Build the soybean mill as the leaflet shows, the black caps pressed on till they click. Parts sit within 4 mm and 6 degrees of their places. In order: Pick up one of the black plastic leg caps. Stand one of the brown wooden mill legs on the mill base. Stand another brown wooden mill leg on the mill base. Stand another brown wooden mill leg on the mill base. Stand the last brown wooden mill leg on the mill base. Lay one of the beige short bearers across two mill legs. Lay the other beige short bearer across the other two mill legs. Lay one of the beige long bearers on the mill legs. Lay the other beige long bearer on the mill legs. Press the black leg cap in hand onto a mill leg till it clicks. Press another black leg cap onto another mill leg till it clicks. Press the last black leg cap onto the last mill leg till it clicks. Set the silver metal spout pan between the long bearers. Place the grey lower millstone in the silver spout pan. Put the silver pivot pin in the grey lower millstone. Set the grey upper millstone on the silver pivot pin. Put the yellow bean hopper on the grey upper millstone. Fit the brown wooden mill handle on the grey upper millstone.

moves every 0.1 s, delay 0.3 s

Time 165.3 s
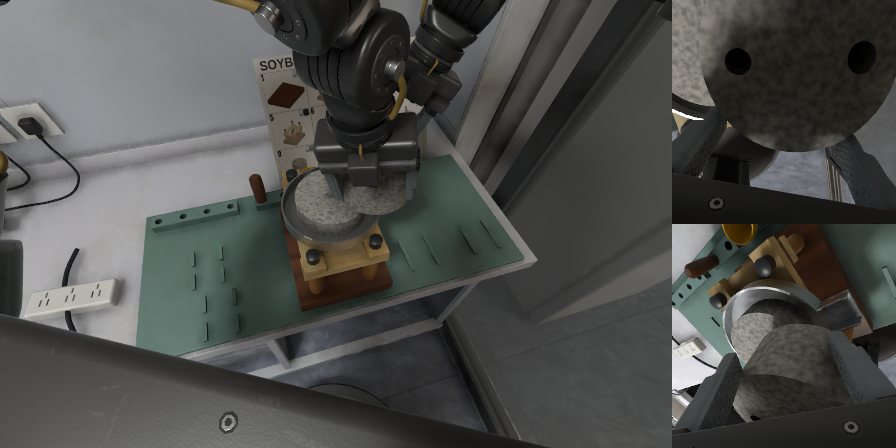C555 R517583353458590489591540488073e586519312 L513584324519597514598482488088e444497330 E512555

B500500515
B500500513
B500500512
B500500510
B500500508
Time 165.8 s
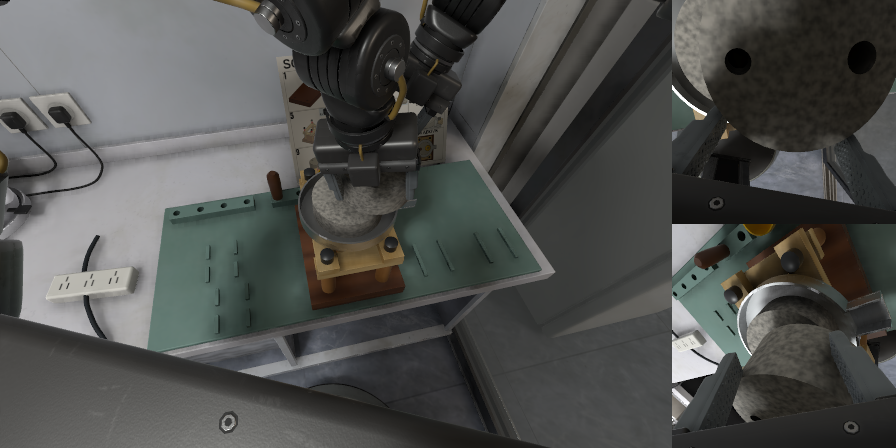C555 R517583353459590489591540488073e586519312 L513584324519597514598482488088e444497329 E512555

B500500505
hold
B500500505
B500500514
B500500521
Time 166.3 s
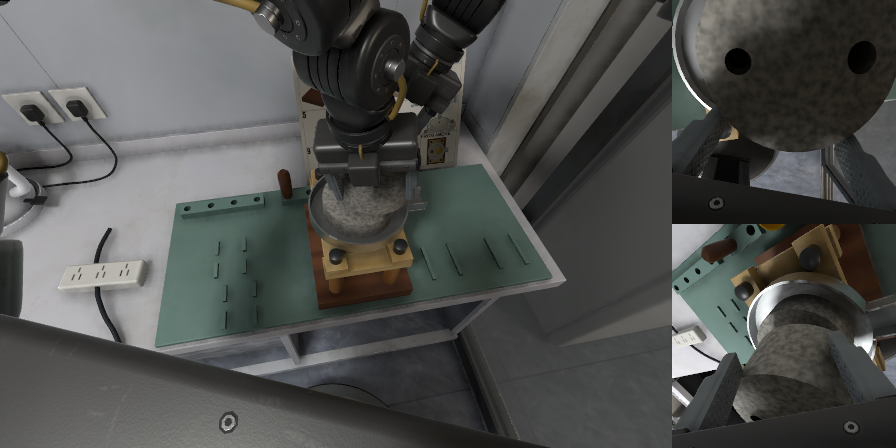C555 R517583353459590489591540488073e586519312 L513584324520597514598482488088e444497330 E512555

B500500516
hold
hold
hold
hold
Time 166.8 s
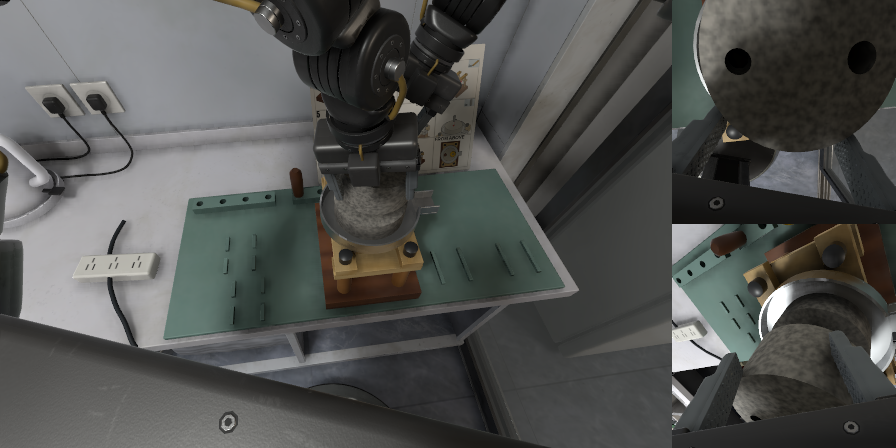C555 R517583353459590489591540488073e587519311 L514584324520597514598482488088e445497329 E512555

hold
hold
hold
hold
R494497483494497503500 L504493513506499496500
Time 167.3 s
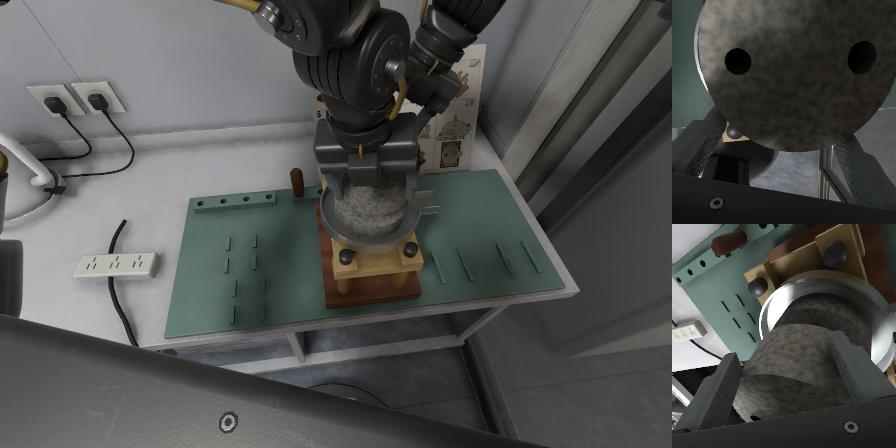C555 R517583353458590489591540488073e586519312 L513584324519597514598482488088e444497330 E512555

R494499483492497502500 L504493513504499495500
R493501483490497502500 L504494513502498495500
R492503483 L503496513503498495500
R492503483 L503498513
R494503483 L504500513
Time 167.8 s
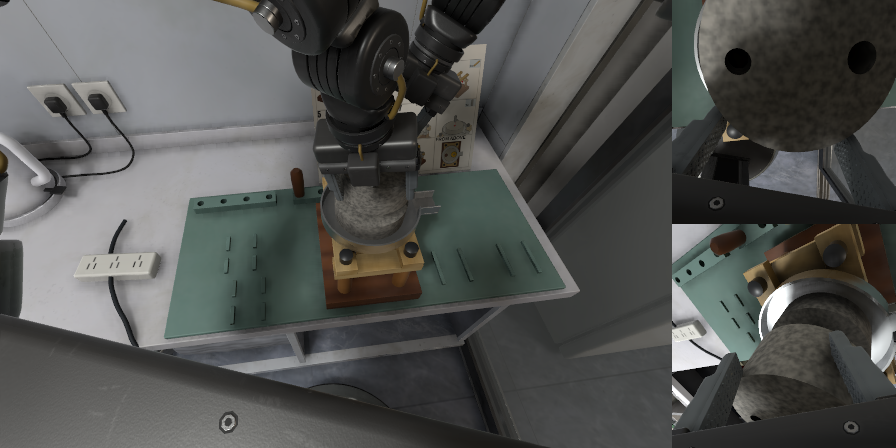C555 R517584353459590487591539487073e584519312 L514584324520597513597481488088e443498331 E512555

R494504483 L504501513
R492506485 L502503515
R491507486 L501504516
R491507486 L501504516
R492506485 L502503515
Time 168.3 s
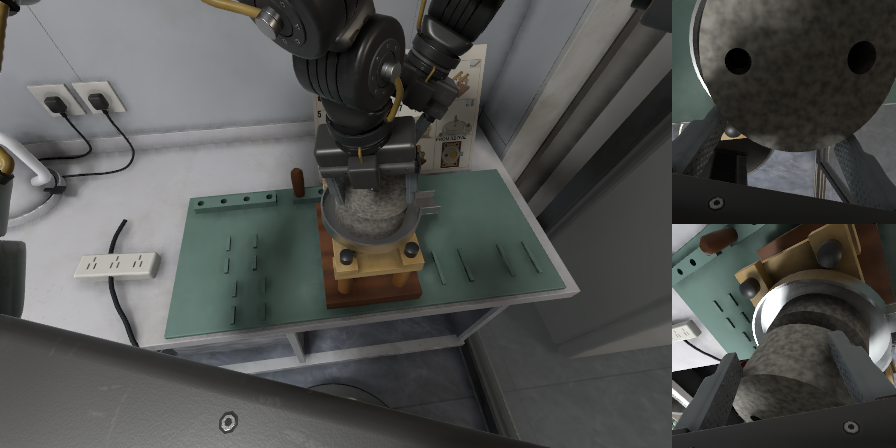C555 R517587353460590485591538486073e584521313 L514587323521597511597480488088e443501332 E512555

R493506483 L503503513
R493506483 L504503513
L503500514
hold
hold
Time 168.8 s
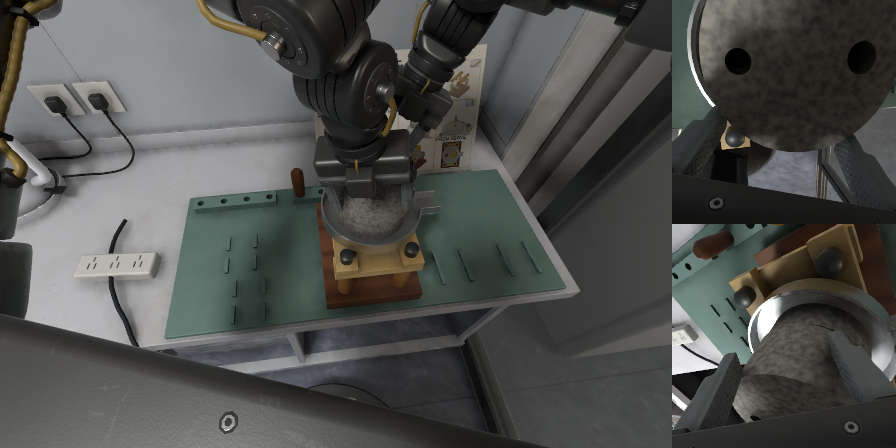C555 R517592354460590485591538486073e584524314 L513592324521597511597480488089e444504334 E512555

R494502486 L503499513
R495501488 L503499511
R497501491 L503499508
R498500493 L503499506
R499500495 L503499504
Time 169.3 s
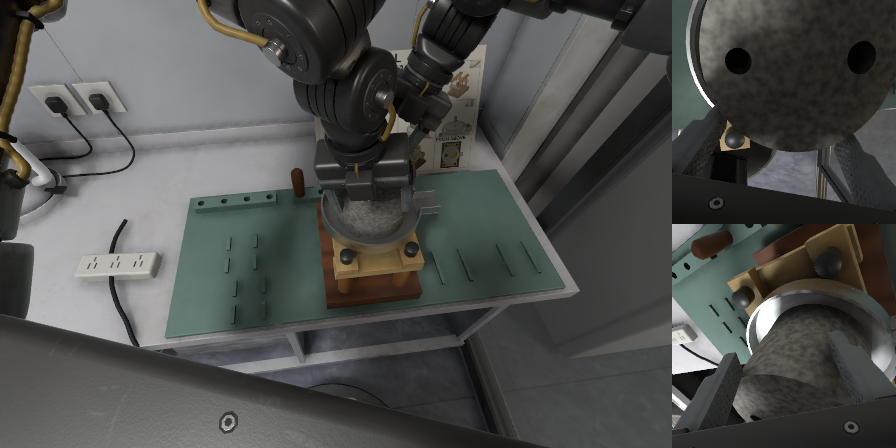C555 R517592354460590484591538486073e584524314 L514592324521597512597480488089e444504334 E512555

R501499497496498503506 L503499502503499497506
R502499499 L503499500
R503497500 L503499498
R503486502
R501473501500499501500
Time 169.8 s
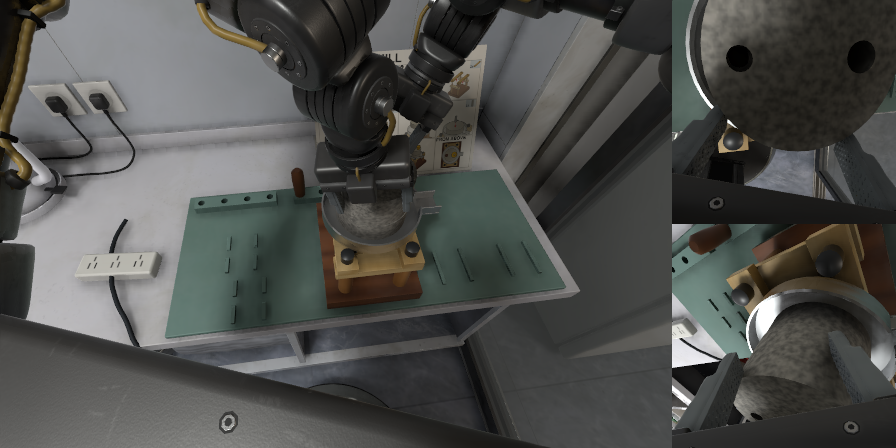C555 R518592354458589480591540487079e582525315 L514592324523596515597479489088e445504334 E512555

R499457500502497501500
R500447499504492501500
R508444498508483504500e490455483
R518450496513473506500 L500497499
R533465493516468507500 L501488500
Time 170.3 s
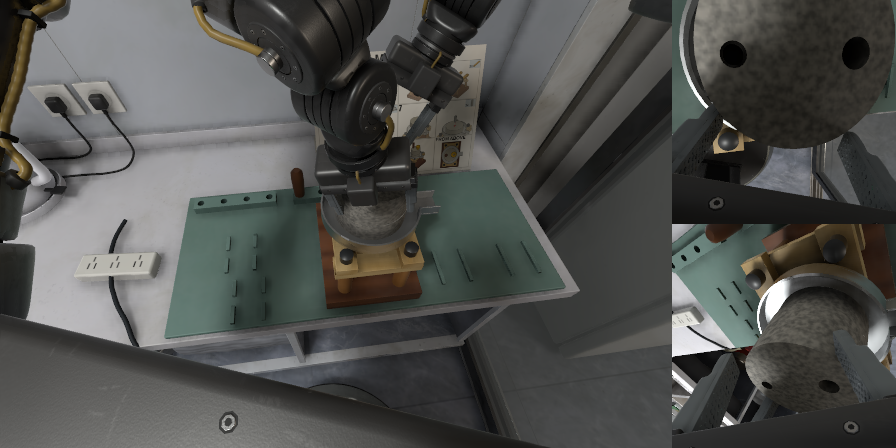C555 R518574354458588480591542495079e579515312 L514592324524596516597478489095e445503334 E512555

R546483491516466508500 L501475500500500500497e493481490
R553502489514470507500 L501460501499499501500e490472484
R555514489513473506500 L500452505498497503500e489469480
R554521489511476505500 L498456516496495505495
R554523490511476505500 L496466530495494507492
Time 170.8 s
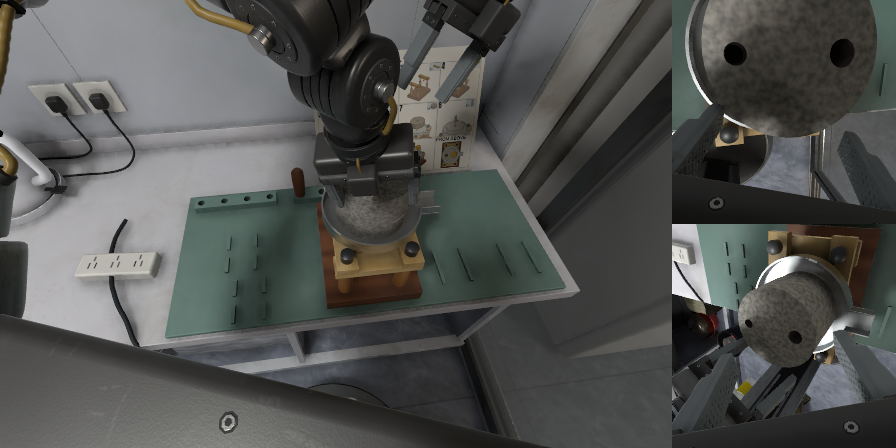C555 R535563351458588480575547547079e589500302 L514583324524596516597478489092e443497330 E512555

R554523490511476505500 L496489542494494507500
R554524491511477505500 L496511548495494506497
R553523491511478505500 L497526549496495505500
R549522491510479505500 L497531547497496504500
R538517492508483503500e518508493 L496533545497496504500
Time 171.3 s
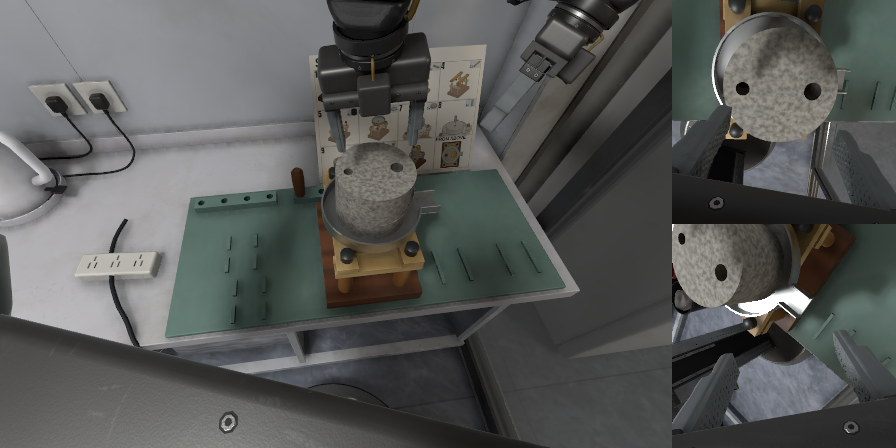C555 R562574346458588479544540580079e608501295 L513572339513599509599487500081e443493328 E512555

R526512494506488502500e513509497 L495533545498496504495
R512507497503494501500e507506499 L496534545498496504500
R505503499e502502500 L497536545498496504497
L497540540497496504500
L497544535498496504500
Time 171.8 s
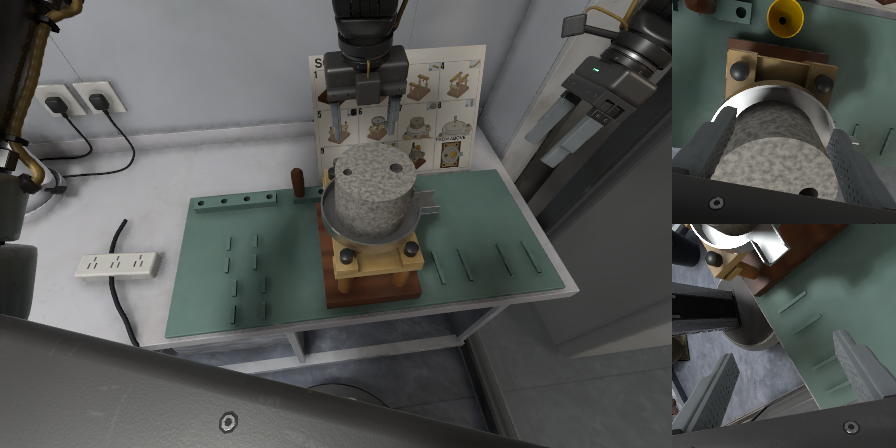C555 R579582343457588480519531593079e616505291 L511587362505600504600494508076e452505334 E512555

L498549528499497503500
L499552522
L500554515
L499552509
L500543504
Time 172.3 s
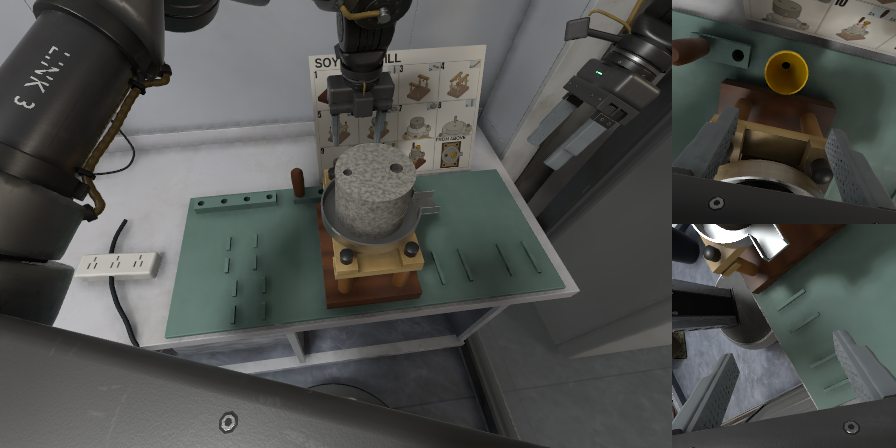C555 R579582343457588480519531593079e616505291 L510609378500600499599500513073e464523338 E512555

L500530501
L500516499
hold
hold
L500500500
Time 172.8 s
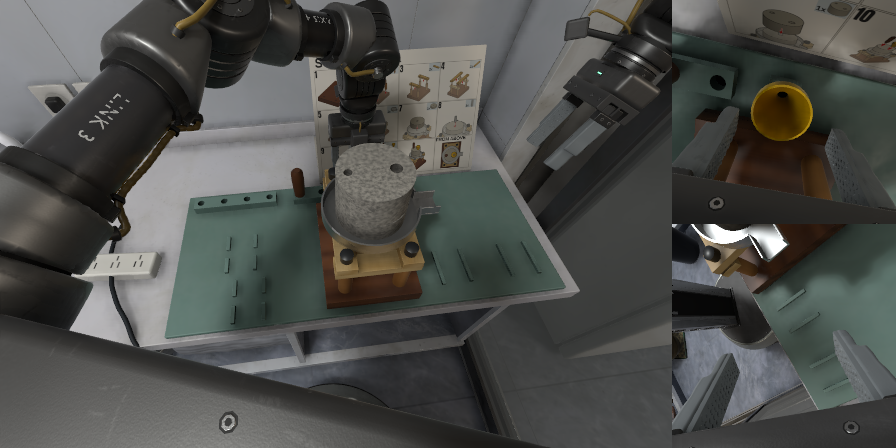C555 R579582343457588480519531593079e616505291 L509628381500600500599500513073e467536340 E512555

hold
L500505501
L499513501
L498519501
L499521500
L500518500
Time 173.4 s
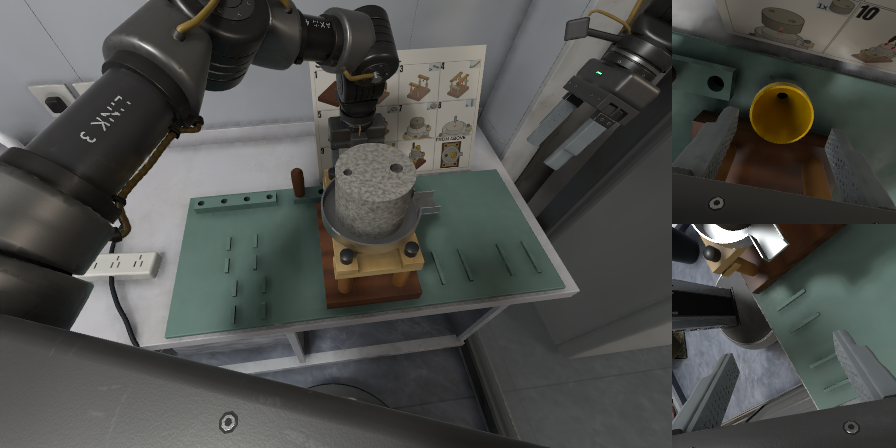C555 R579582343457588480519531593079e616505291 L509629381500600500599500513073e467537341 E512555

L500512500
L500507500
hold
hold
hold
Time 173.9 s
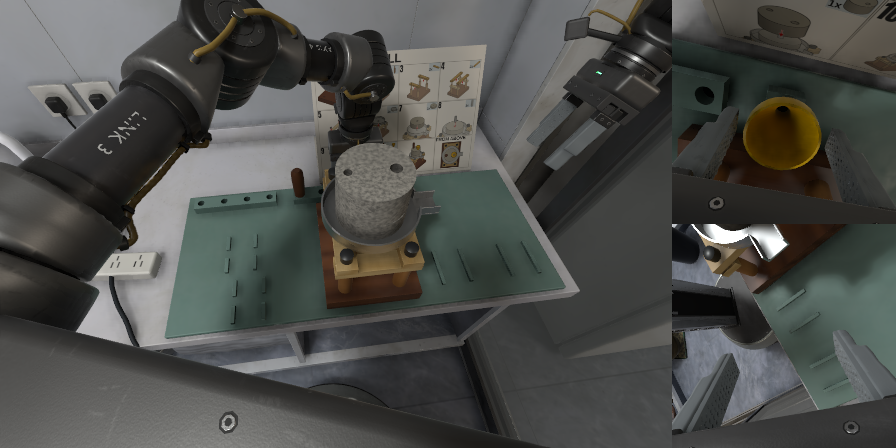C555 R579582343457588480519531593079e616505291 L509638381500600500599500513073e468543341 E512555

L499500500500500500460
L499500500500500500460
L500500499500500500460
hold
L500499500500500500460
L500499500500500500490
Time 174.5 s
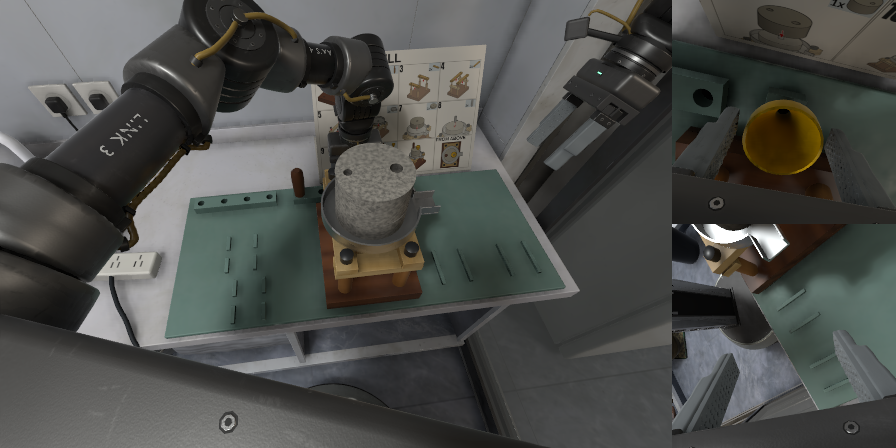C555 R579582343457588480519531593079e616505291 L509638381500600500599500513057e467543341 E512555

L500499500500500500490
L500500500500500500490
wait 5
L500486500
L500471500
L500454500
L499446498
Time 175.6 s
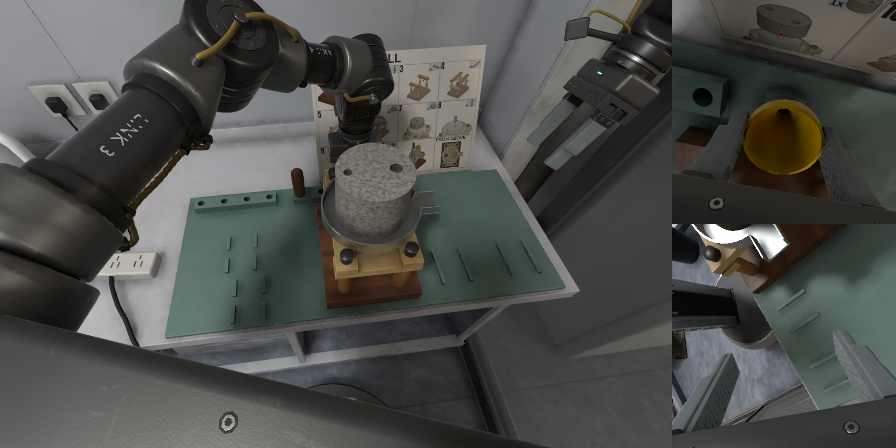C555 R579582343457588479519531593079e616505291 L509637381500600500599500513057e467542341 E512555

L500441496
L502440493
L504440489
L505442484
L507443478e498458483
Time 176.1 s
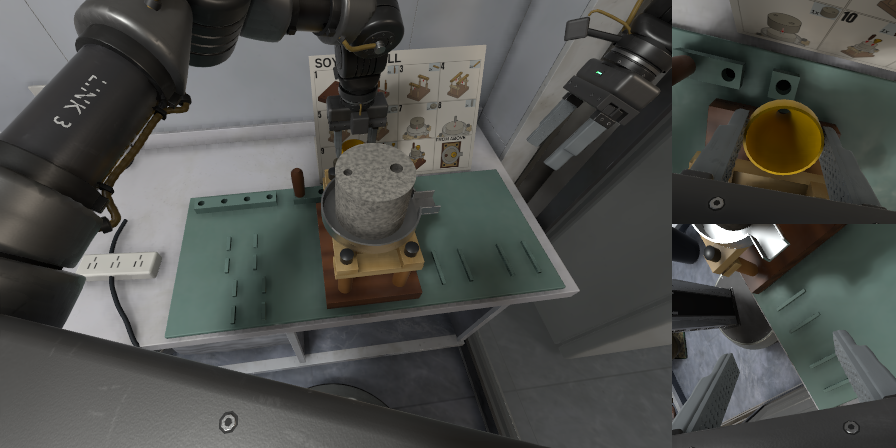C555 R579582343457588479519531593079e616505291 L509610380500600501599500513057e464524339 E512555

L509446473e499457480
L510448469e500455476
L511451466e500460476
L512452465e501462474
L512452464e502463471
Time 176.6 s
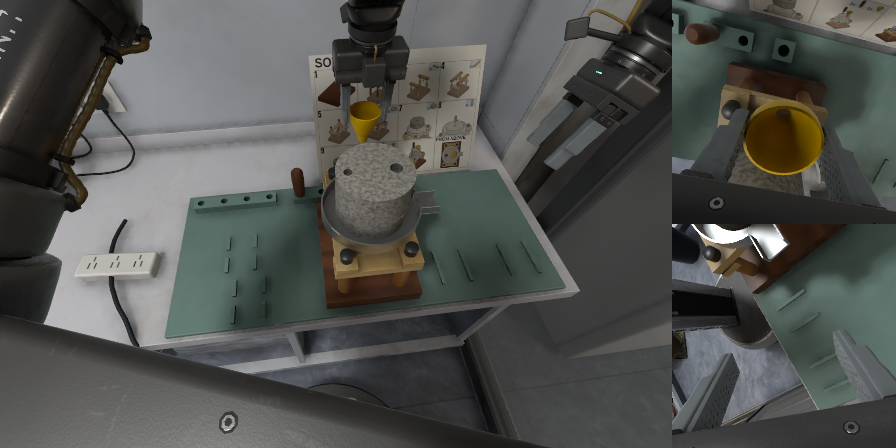C555 R579582343457588479519531593079e616505291 L514580367500600501599500513057e463503330 E512555

L513452464e504466470
L513456463e504469469
L514471460e502475474
L513492460e498486486
L509521472e495505506
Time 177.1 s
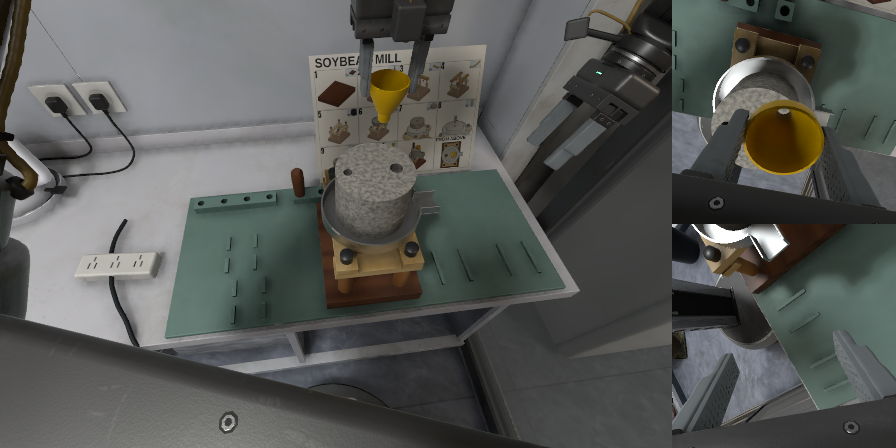C555 R579582343457588479519531593079e616505291 L520559351500600501599500513057e465485316 E512555

L504541488e495519521
L501544498499500499500e496522523
L501532501
L501517499
hold
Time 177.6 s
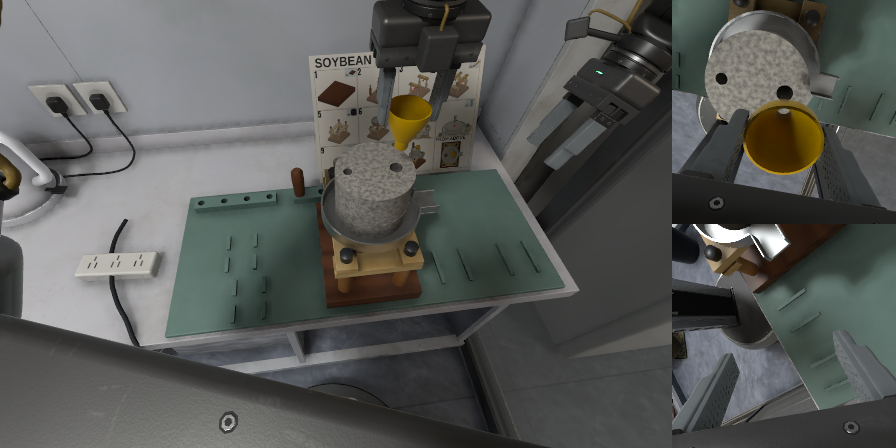C555 R579582343457588480520531593079e616505291 L523568339500600500599500513057e464487318 E512555

hold
hold
hold
L499500501
hold
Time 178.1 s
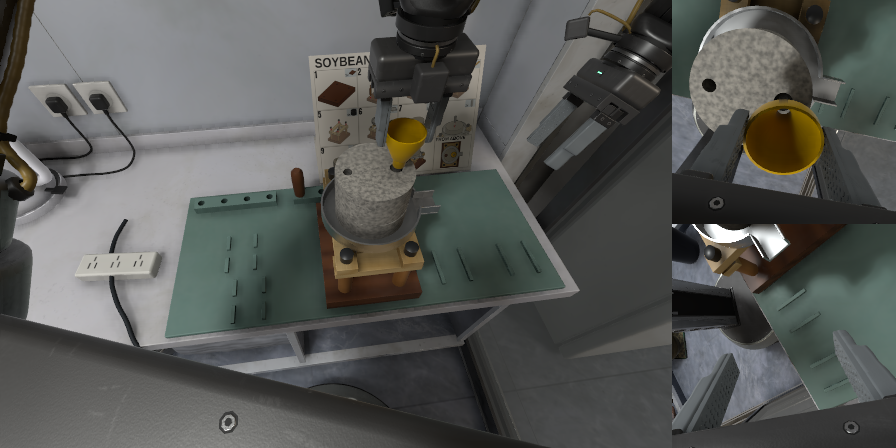C555 R579582343457588480520531593079e616505291 L524573339500600500599500513057e463490320 E512555

L499499500
hold
hold
hold
L500501500
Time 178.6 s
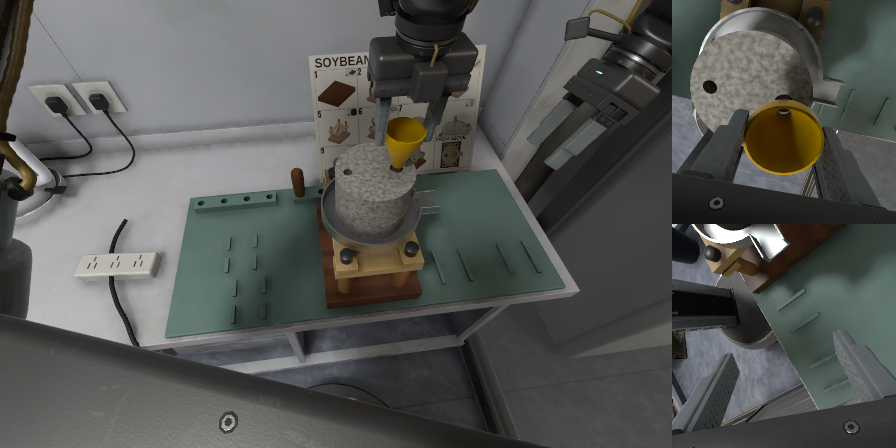C555 R579582343457588480519531593079e616505291 L523572340500600500599500513057e463489320 E512555

L500504500
L500506500
L500506501
L500506500
L500506500
L500506499
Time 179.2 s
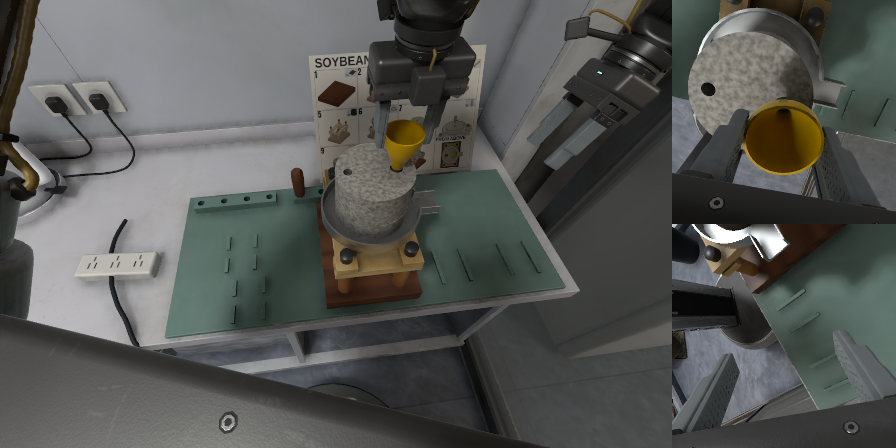C555 R579582343457588480519531593079e616505291 L523574340500600500599500513057e463491321 E512555

L500506500
L500506500
L500506500
L500506500
L500505499
